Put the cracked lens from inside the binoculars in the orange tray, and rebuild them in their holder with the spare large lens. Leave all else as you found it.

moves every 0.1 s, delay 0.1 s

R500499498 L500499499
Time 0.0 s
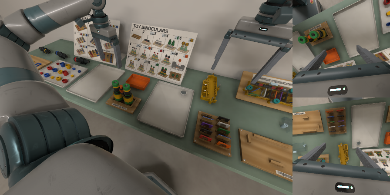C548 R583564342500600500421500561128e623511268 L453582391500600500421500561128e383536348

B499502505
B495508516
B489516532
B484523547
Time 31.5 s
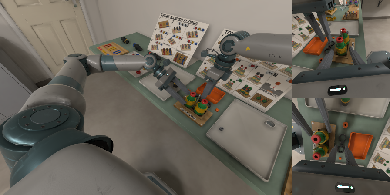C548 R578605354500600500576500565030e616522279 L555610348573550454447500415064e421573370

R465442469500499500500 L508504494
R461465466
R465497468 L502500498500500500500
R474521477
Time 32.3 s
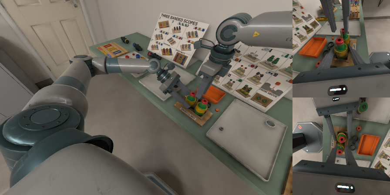C548 R563594341500600500575499566030e615511275 L559612346573550454447500415064e425575370

hold
hold
hold
R501499499500500500470 L500499499500500500460
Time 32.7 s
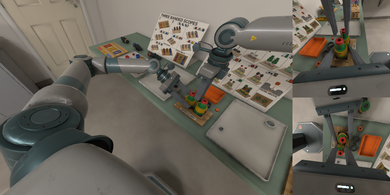C548 R562595341500600500575500566030e615512276 L559612346573550454447500415064e425575370

L500499499500500500460
L500499500500500500460
L500499500500500500490
R500500498 L500499500500500500490
R500503498 L500499500500500500490
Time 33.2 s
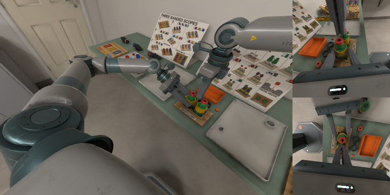C548 R562595341500600500575500566006e615512276 L559612346573550454447500415048e425575371

R500507498 L500498500
L500495500
L500491500
L500486500
L500483499
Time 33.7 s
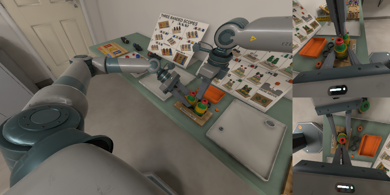C547 R562595342500600500575500566006e615512276 L559610347573550454447500415048e425574371

L500484498
L500484499
R500505498 L500486499
R500503499 L499489500
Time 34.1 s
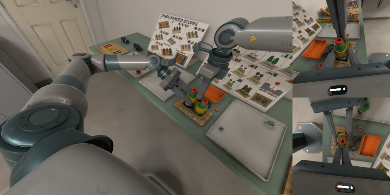C547 R563595342500600500575500566006e615512276 L559606347573550454447500415048e425573371

L495493505
L488495514
L476497527
L467498536
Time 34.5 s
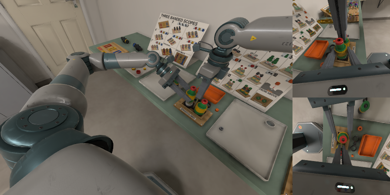C547 R562595342500600500575500566006e615512276 L557604349573550454447500415048e424571371

L466500538
L471501532e480496493
L481502521
hold
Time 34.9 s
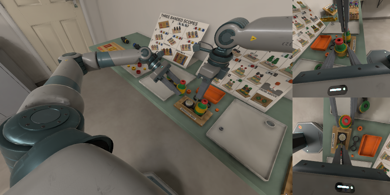C547 R563595341500600500575500566006e615512276 L546604361573550454447500415048e415570368

hold
hold
hold
R500503498500500500540
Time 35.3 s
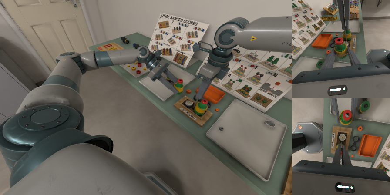C547 R562595341500600500575500566006e615512276 L545605362573550454447500415048e415570368

R500503498500500500540
R500501499500500500524
hold
hold
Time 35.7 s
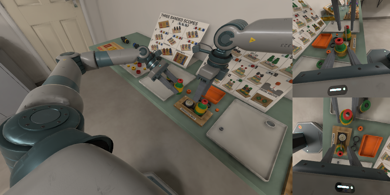C548 R562596341500600500575500566051e615512276 L545605362573550454447500415048e414570368

hold
R500500499
R496509503
R492520509
R487535514
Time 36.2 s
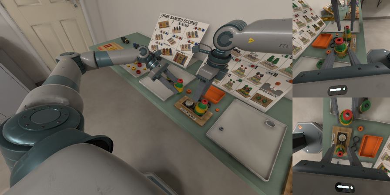C548 R562598342500600500575500566051e615513276 L545605362573550454447500415048e414570368

R486545516e484529523
R488544512e487527519
R493535507e491521513
R496521502
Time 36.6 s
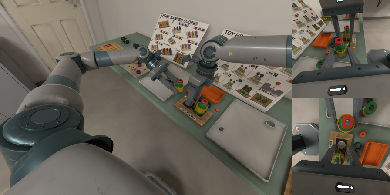C548 R558611346500600499575501566051e611520282 L545605362573550454447500415048e415570367

hold
hold
hold
hold
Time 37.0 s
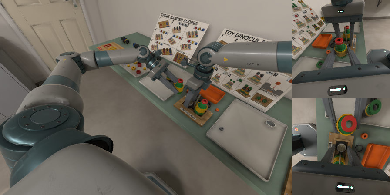C548 R557614347500600500575500566051e610523284 L545604362573550454447500415048e415570368

R501499499501500500460
R501499499501500500460
R501499499500500500461
hold
R500498499
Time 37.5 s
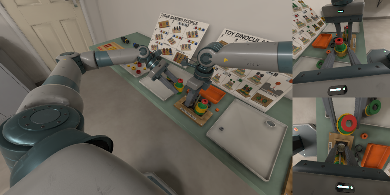C548 R558614347500600500575500566034e610523284 L545604362573550454447500415048e414570368

R500490499
R502480500
R513467506
R526460515
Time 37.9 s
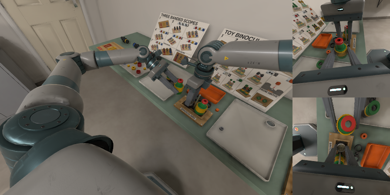C548 R558611347500600500575500566034e610521283 L545604362573550454447500415048e414570368

R542462524
R553470532
R560481536
R563491538
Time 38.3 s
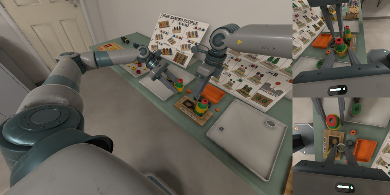C548 R568601354499600500575501566034e611519282 L545604362573550454447500415048e415570368

R562504537
R556520533
R539538522
R522552512
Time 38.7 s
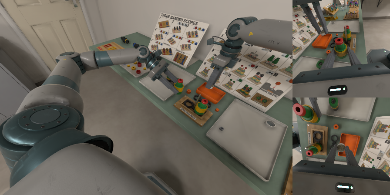C548 R589602367499600499575502566034e610528285 L545604362573550454447500415048e414570368

R509550504
R503540500e499523504
R500523499e498513503
Re497505502
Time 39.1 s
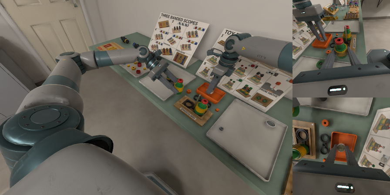C548 R593616369500600499575501566034e610535286 L545604362573550454447500415048e414570367

hold
hold
hold
hold
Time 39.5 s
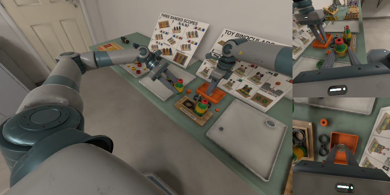C548 R593619369500600500575500566034e610536287 L545604362573550454447500415048e414570368

hold
R500500499500500500510
hold
hold
hold
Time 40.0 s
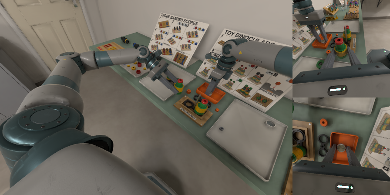C548 R593619369500600500575500566044e610536287 L545604362573550454447500415048e414570367

R501496498
R503485495
R509473490
R521466479
R533467467
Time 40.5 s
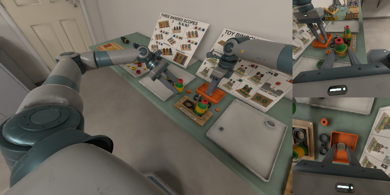C548 R594614368500600500575500566044e612532284 L545604362573550454447500415048e414570367

R544475457
R549485452
R552493450
R552499449
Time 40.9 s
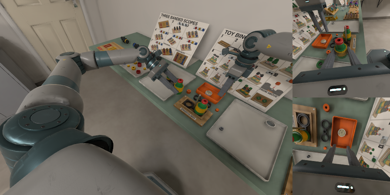C548 R605607358500600500575500566044e623527274 L545604362573550454447500415048e414570368

R553502448
R553505448
R553507448e534503450
R552508449e530503452
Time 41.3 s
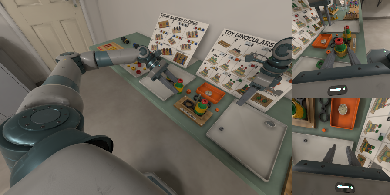C548 R624608340500600500575500566044e639526254 L545604362573550454447500415048e414570368

R552508449e527503452
R551509450
R545509456500500500500
R536509464
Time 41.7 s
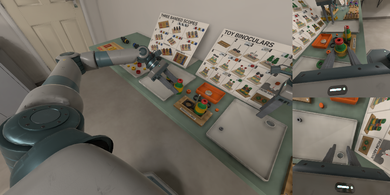C548 R640611325500600500575500566044e648528239 L545605362573550454447500415048e414570368

R523506476
hold
hold
hold
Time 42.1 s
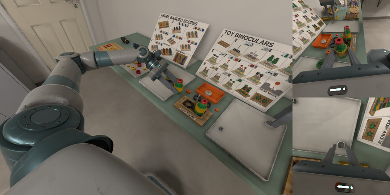C547 R647613318500600501575500566044e650529234 L545605362573550454447500415048e414570368

hold
R498506500500500500506
R496512501
R496516501
